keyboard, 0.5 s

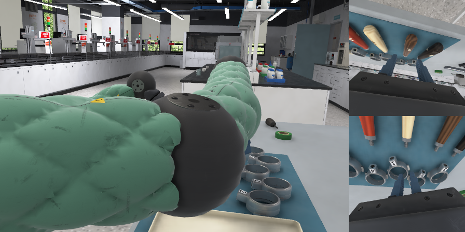R 198 260 772, 27 96 6, -22 0 98, 17. L 45 265 880, 68 72 -14, 20 0 98, 52. Camera 1218, 1 22 97, 100 -3 0

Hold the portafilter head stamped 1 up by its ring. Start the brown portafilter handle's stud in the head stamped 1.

R> d19 f43 w5 L> d34 f42 s6
